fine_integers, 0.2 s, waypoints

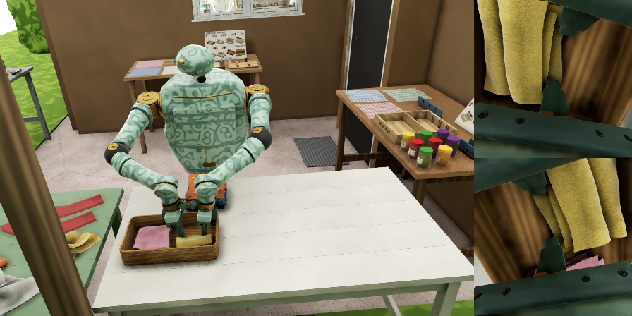R 557 -109 833, 5 13 -99, 100 -8 4, 0. L 563 -22 829, 4 -12 -99, -100 6 -5, 0. Base. Camera 1639 85 1736, -88 3 -48, 6 100 -5
55726,-10947,83312,-22534,-20874,-1906,0,56292,-2188,82929,21121,-22403,1800,0,0,0,0

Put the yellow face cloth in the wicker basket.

54958,-10900,83352,-22389,-21039,-1856,0,55744,-2204,82770,21179,-22255,1720,0,3,-12,0
